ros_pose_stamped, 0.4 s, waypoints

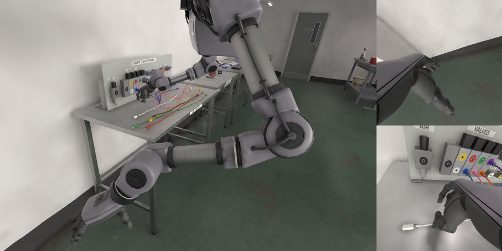R 355 -501 85, 29 22 -93, 52 -85 -4, 11, tips 15 28 108, 22 64 109, 5 43 75, -11 40 66, -27 37 60. L 311 392 64, 0 0 -100, -100 0 0, 96, tips 15 12 123, 26 -105 124, 5 -106 125, -16 -106 122, -40 -102 103. Base. Camera 143 750 542, -8 -89 -45, -100 6 5
right_pose: {position: {x: 0.3550, y: -0.5008, z: 0.0849}, orientation: {x: -0.947, y: -0.265, z: -0.171, w: 0.067}}
right_gripper: {position: 0.0109}
right_thumb: {thumb_x: 0.0152, thumb_y: 0.0278, thumb_z: 0.1080}
right_index: {index_x: 0.0225, index_y: 0.0643, index_z: 0.1093}
right_middle: {middle_x: 0.0050, middle_y: 0.0432, middle_z: 0.0745}
right_ring: {ring_x: -0.0113, ring_y: 0.0398, ring_z: 0.0662}
right_little: {little_x: -0.0270, little_y: 0.0375, little_z: 0.0596}
left_pose: {position: {x: 0.3106, y: 0.3916, z: 0.0638}, orientation: {x: -0.707, y: 0.707, z: 0.000, w: 0.001}}
left_gripper: {position: 0.0960}
left_thumb: {thumb_x: 0.0150, thumb_y: 0.0120, thumb_z: 0.1231}
left_index: {index_x: 0.0259, index_y: -0.1054, index_z: 0.1244}
left_middle: {middle_x: 0.0050, middle_y: -0.1062, middle_z: 0.1253}
left_ring: {ring_x: -0.0161, ring_y: -0.1063, ring_z: 0.1217}
left_little: {little_x: -0.0397, little_y: -0.1020, little_z: 0.1032}
base: {forward: 0.0000, left: 0.0000, turn_left: 0.000}

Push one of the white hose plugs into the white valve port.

right_pose: {position: {x: 0.3625, y: -0.4519, z: 0.0497}, orientation: {x: -0.900, y: -0.396, z: -0.155, w: 0.093}}
right_gripper: {position: 0.0108}
right_thumb: {thumb_x: 0.0157, thumb_y: 0.0273, thumb_z: 0.1087}
right_index: {index_x: 0.0225, index_y: 0.0641, index_z: 0.1092}
right_middle: {middle_x: 0.0050, middle_y: 0.0433, middle_z: 0.0741}
right_ring: {ring_x: -0.0115, ring_y: 0.0402, ring_z: 0.0658}
right_little: {little_x: -0.0269, little_y: 0.0373, little_z: 0.0592}
left_pose: {position: {x: 0.3107, y: 0.3916, z: 0.0639}, orientation: {x: -0.707, y: 0.707, z: 0.000, w: 0.001}}
